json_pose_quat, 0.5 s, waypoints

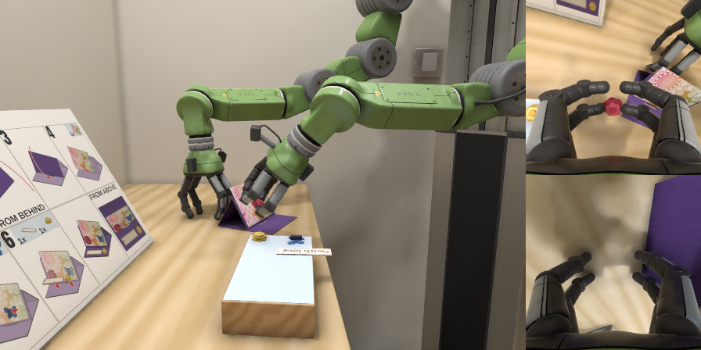R 564 -217 18, -5 7 -100, -63 77 8, 60, tips 18 -38 146, 18 38 146, -18 38 146, -18 -38 147. L 533 -27 83, 46 -49 -74, -46 -85 27, 11, tips 18 15 128, 18 -13 127, -18 -20 130, -18 20 130. Base. Camera 807 667 274, -39 -90 -18, -92 40 -1
{"right": {"position": [0.564, -0.217, 0.018], "rotation": [0.011, 0.337, -0.941, -0.040], "gripper": 0.060, "thumb": [0.018, -0.038, 0.146], "index": [0.018, 0.038, 0.146], "middle": [-0.018, 0.038, 0.146], "ring": [-0.018, -0.038, 0.147]}, "left": {"position": [0.533, -0.027, 0.083], "rotation": [0.208, 0.915, -0.184, 0.292], "gripper": 0.011, "thumb": [0.018, 0.015, 0.128], "index": [0.018, -0.013, 0.127], "middle": [-0.018, -0.020, 0.130], "ring": [-0.018, 0.020, 0.130]}, "base": [0.000, 0.000, 0.000]}

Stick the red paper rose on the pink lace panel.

{"right": {"position": [0.564, -0.217, 0.017], "rotation": [0.015, 0.336, -0.941, -0.043], "thumb": [0.018, -0.039, 0.146], "ring": [-0.018, -0.040, 0.147]}, "left": {"position": [0.500, -0.096, 0.065], "rotation": [0.287, 0.837, -0.217, 0.413], "gripper": 0.012, "middle": [-0.018, -0.013, 0.127], "ring": [-0.018, 0.012, 0.127]}}
